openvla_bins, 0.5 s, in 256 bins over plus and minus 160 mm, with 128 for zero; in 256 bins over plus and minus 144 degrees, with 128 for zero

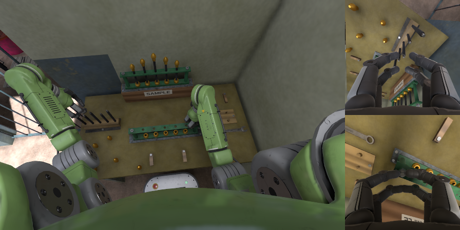R 118 35 833, 1 44 90, -85 47 -22, 10, tips 18 -13 130, 18 13 130, -18 5 129, -18 -5 129. L -427 -26 731, 13 36 93, -55 -75 37, 20, tips 18 21 146, 18 -14 145, -18 -14 144, -18 14 145. Base. Camera 885, 0 -43 -90

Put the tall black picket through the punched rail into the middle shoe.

132 127 128 128 134 141 0 128 128 128 128 128 128 128 128 128 128 128 128 85 121 146 128 121 114 48 128 127 128 128 128 128 128 128 128 128 128 128 128 128 128
